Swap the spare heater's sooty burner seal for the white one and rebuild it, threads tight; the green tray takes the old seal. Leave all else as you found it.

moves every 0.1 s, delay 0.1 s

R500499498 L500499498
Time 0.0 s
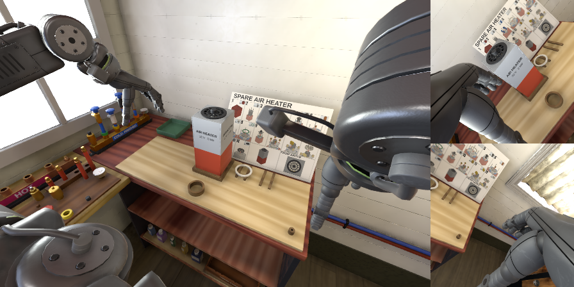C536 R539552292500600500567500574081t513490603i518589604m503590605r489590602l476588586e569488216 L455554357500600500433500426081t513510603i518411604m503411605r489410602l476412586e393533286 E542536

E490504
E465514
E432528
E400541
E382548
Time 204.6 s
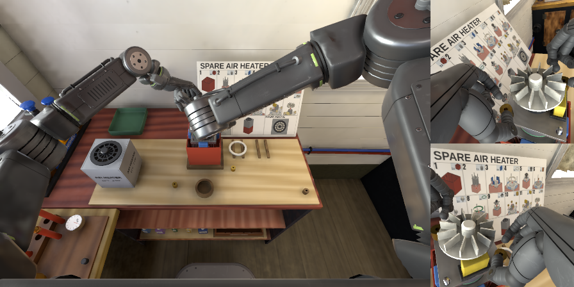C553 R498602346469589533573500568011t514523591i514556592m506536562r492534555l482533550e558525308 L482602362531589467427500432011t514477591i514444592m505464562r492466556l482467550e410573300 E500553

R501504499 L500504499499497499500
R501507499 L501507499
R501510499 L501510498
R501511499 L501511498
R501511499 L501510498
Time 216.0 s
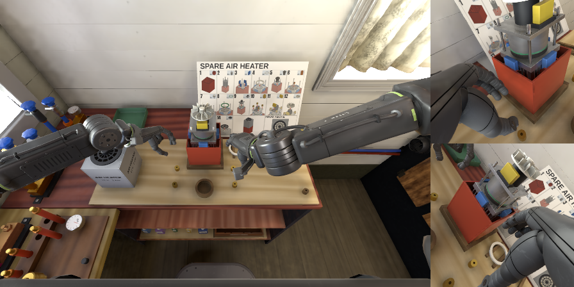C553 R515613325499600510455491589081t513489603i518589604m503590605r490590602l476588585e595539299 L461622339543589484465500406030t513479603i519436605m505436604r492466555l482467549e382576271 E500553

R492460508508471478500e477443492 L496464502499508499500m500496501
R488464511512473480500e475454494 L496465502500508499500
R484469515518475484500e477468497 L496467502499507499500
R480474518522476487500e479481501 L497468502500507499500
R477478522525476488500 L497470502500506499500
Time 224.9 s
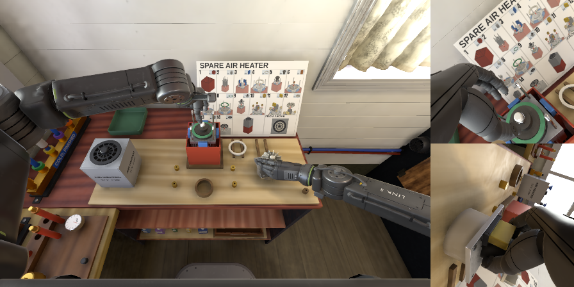C553 R549640335481547586403506475033t519521606i518567608m503566605r489593602l476589585e621580254 L490600355514599498487500401044t512489604i520432605m505433605r492466555l482467550e409556304 E500553

R500499499
hold
hold
L498499498
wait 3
Rt495502499i500485498m500501500
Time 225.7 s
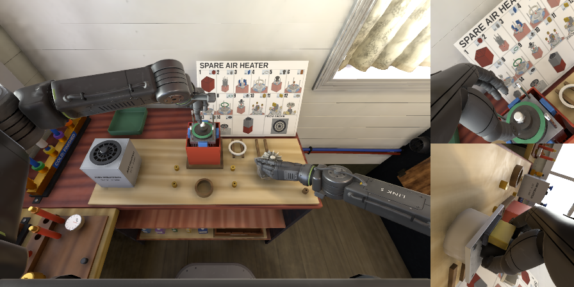C553 R549640335481547586403506475033t519521606i518567608m503566605r489593602l476589585e621580254 L489600354514599498487500401044t512489604i520432605m505433605r492466555l482467550e409556303 E500553

Rt495485499i500509500m500514500
Rt493473497i499507500m500522500
Rt493467495i498511500m500522500 L499499499
R499500499i499514497m500515499
Rt497490498i500514497m500505500
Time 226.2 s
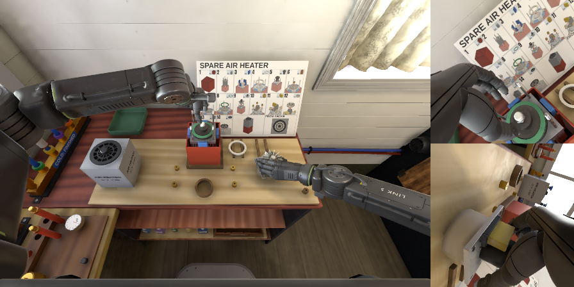C553 R549640335481547586403506475077t512492603i517576608m503587606r489593602l476589585e621580254 L489600354514599498487500401044t512489604i520432605m505433605r492466555l482467550e409556303 E500553

Rt498500500i501512497m500501500
Rt499504501m500499500
hold
Rt500502501
hold
hold
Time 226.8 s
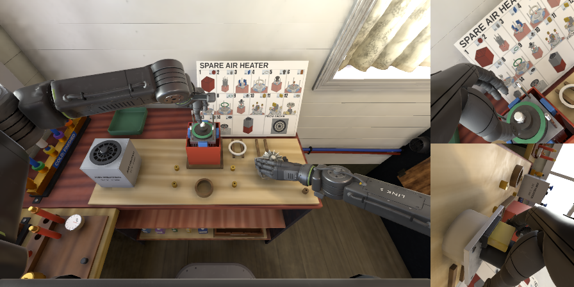C553 R549640335481547586403506475081t509489603i518589604m503590605r489593602l476589585e621580254 L489600354514599498487500401044t512489604i520432605m505433605r492466555l482467550e409556303 E500553

hold
hold
R499499500
hold
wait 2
R499486499 L499511499
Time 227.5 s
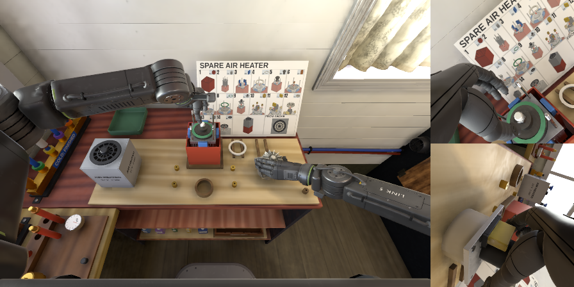C553 R549640335481547586403506475081t510490603i518589604m503590605r489593602l476589585e621580255 L489600354514599498487500401044t512489604i520432605m505433605r492466555l482467550e409556303 E500553

R499472499 L499523499500501500500
R499463499 L498531499
R499463499 L498531499
R499468499 L498526499
R500474499 L499521499
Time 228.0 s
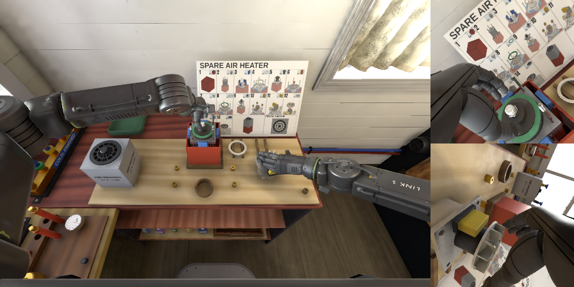C553 R549629335481547586403506475081t510490603i518589604m503590605r489593602l476589585e623572256 L489609354514599498486500401044t512489604i520432605m505433605r492466555l482467550e409561303 E500553

R500483499 L500514498
L500507499501500500500
R499496499
hold
hold
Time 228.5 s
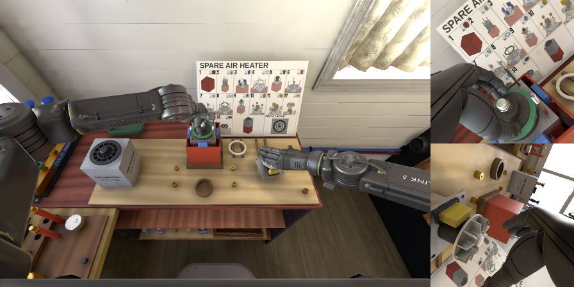C553 R548624335481547586403506475081t510490603i518589604m503590605r489593602l476589585e625566256 L489614355514599498486500401044t512489604i520432605m505433605r492466555l482467550e409564303 E500553

hold
Lt501494500i500506500m500505500
Lt501488500i500511500m500511500
Li500512500m500512500
L499499499t500496500i499502500m500502500
Lt501488497i499504498m500503498r500500498l500500498
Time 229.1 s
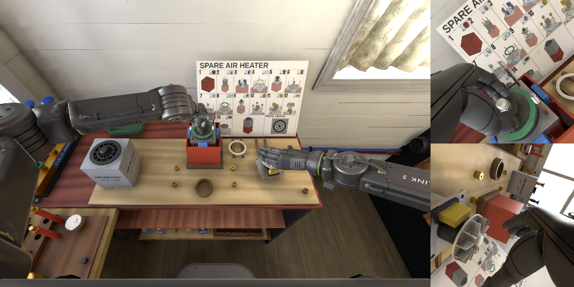C553 R548624335481547586403506475081t510490603i518589604m503590605r489593602l476589585e625566256 L489614355514599498486500401026t513480605i521442606m505442606r492466555l482467550e409564303 E500553

Lt502479493i498508497m500508496l501500498
Lt502476492i499511497m499510496r500500497
Lt502476491i499513496m499512496l501499498
Lt502476491i499514496r500500498
Lt503474490i498515496m500512496r500500498l500500498
Lr500500498l500500498
Lt503473490r500500498
L499496499t503473489r500500498l500500498
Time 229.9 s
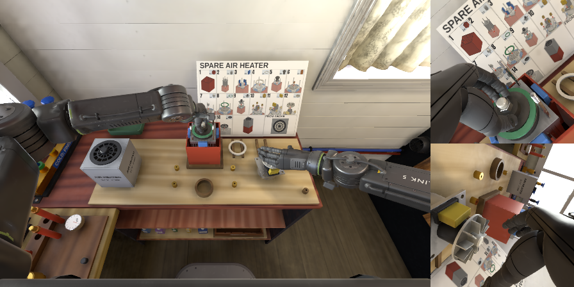C553 R548624335481547586403506475081t510490603i518589604m503590605r489593602l476589585e625566256 L489614355513599498486500401023t513478604i520442605m505443604r492466551l482467546e409564303 E500553

L499489499
L499480499r500499498l500499498
L500472499e500484502
L500465498e499480502
L499463498e500480502
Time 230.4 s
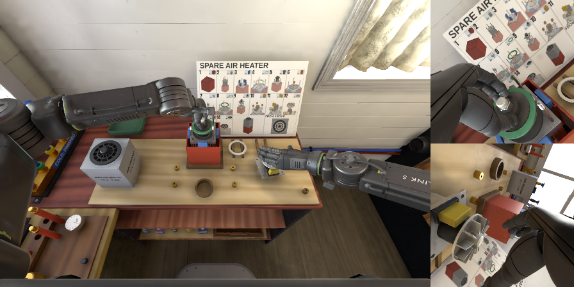C553 R548624335481547586403506475081t510490603i518589604m503590605r489593602l476589585e625566256 L489608354514599498486500401023t513477604i520442605m505443605r492465548l482466543e409562303 E500553

L499464499t502474490m500512495r499499499l500499499e501482502
L499467499e501481502
L499474499e500481501
hold
hold
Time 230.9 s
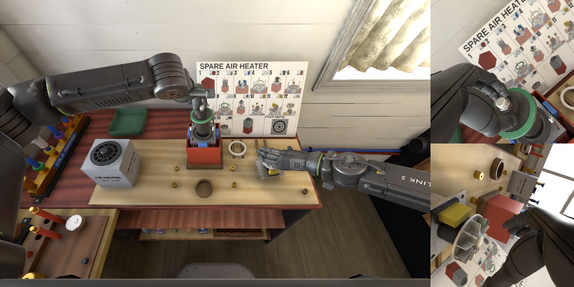C553 R548624335481547586403506475081t510490603i518589604m503590605r489593602l476589585e625567256 L489596354513599498486500401023t512477604i520442605m505443605r491465547l482465542e409554303 E500553

L499496498
hold
L499498499
L499499497
L499499484e495497498
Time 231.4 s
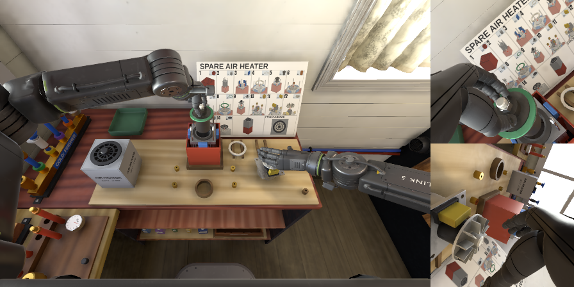C553 R548624335481547586403506475081t510490603i518589604m503590605r489593602l476589585e625567256 L489595354514599498486500401023t512477604i520442605m505443605r491465547l482465542e409553303 E500553

L500498468e492487495
L500498452e490474493
L500498440501500500500e492465492
L499499434e494458491
L499502432e498456492
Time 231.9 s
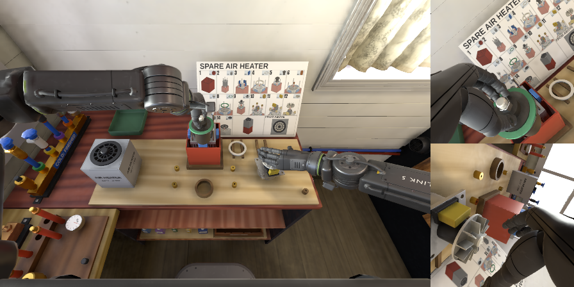C553 R548624335481547586403506475081t510490603i518589604m503590605r489593602l476589585e625566256 L489595339514599500486502401023t512477604i520442605m505443605r491465547l482465542e406546301 E500553

L498513438e507463496
L499527447499500501500e514476503
L499544464e518497510
L499555481e517518514
L499560492e514534514
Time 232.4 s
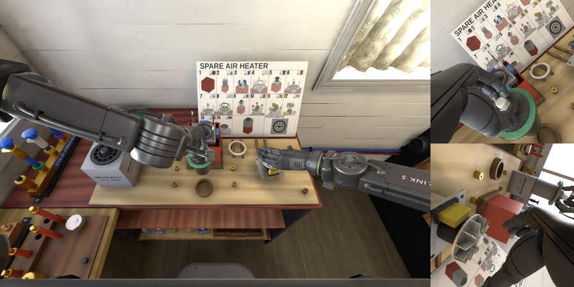C553 R548624335481547586403506475081t510490603i518589604m503590605r489593602l476589585e625566257 L489604319513599500486502401023t512477604i520442605m505443605r491465547l482465542e408534301 E500553

L500559497e513538513
L500553498e509541509
L500546498e505540505
L499538498e501533502
L499530499
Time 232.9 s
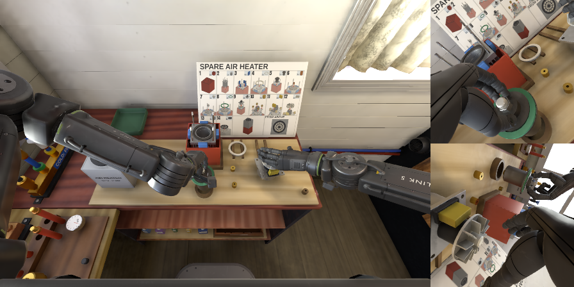C553 R548625335481547586403506475081t510490603i518589604m503590605r489593602l476589585e624567256 L490627318513599499486501401023t512477604i520442605m505443605r491465547l482465542e413549305 E500553

L499522499
L499516499
L499509499
hold
hold
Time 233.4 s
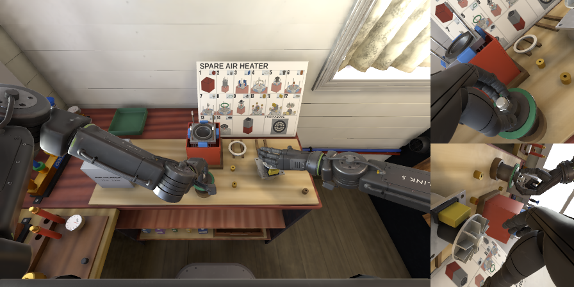C553 R548624335481547586403506475081t510490603i518589604m503590605r489593602l476589585e625566256 L490634318513599499486501401022t512477604i520442605m505443605r491465547l482465542e414557306 E500553

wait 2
Rm500499500 Lt504474490i497516495r500499500
Rt501500500i499500500m500487500r500492501l500499501 L499500499
Rt502500500i497500500m500460488r500467498l502483506
Rt503500500i496500500m501453471r502445477l505456500
Ri496500500m502463460r502452459l507446477
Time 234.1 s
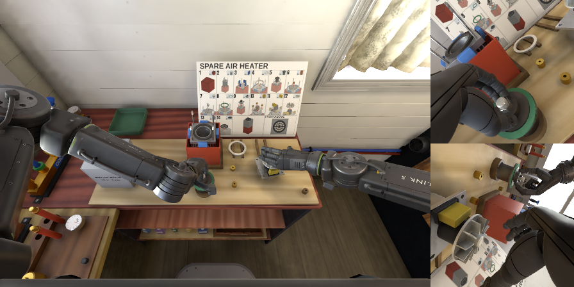C553 R548624335481547586403506475073t511490603i516589604m503563601r489572602l477580589e625566257 L490635318513599499486501401023t513477604i519442605m504443605r491464547l482465542e414557306 E500553

Rm502484468r502474458l504462462
Rr501494474
Rl501499485
Rr500501497
Rr500500499l501500498
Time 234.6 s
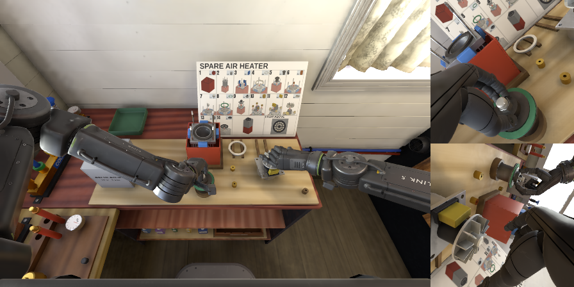C553 R548624335481547586403506475060t513490603i513588604m505537563r491534556l482532553e625566257 L490635318513599500486501401023t513477604i519442605m504443605r491464547l482465542e414557306 E500553

Lt501482494i499511497m500508497
Rl500500498 Lt500496499i500503499m500502499
Lt500501500i500499500m500499500
Lt500501500i500498500m500498500
Rl500500499 Lt500501500i499498500m500498500
Lt500502500i500497500m500497500
Lt500508500i500494500m500493500r500500501l500501501
Lt500510500i500493500m500492500r500500503l500502504
